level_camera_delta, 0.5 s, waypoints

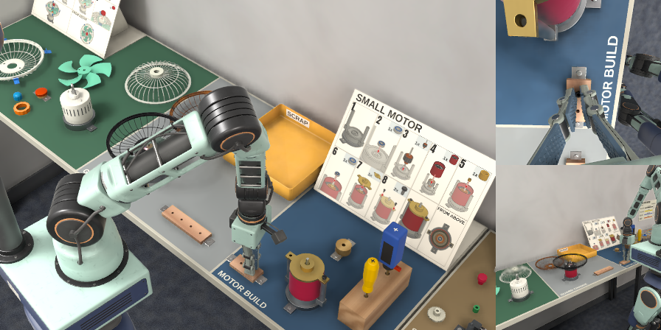R -7 1385 1071, -1 100 -1, -43 -2 -90, 9. Base. Camera 1418, -1 70 72, 100 1 0

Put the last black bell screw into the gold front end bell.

R519434494500500500491 B500500500
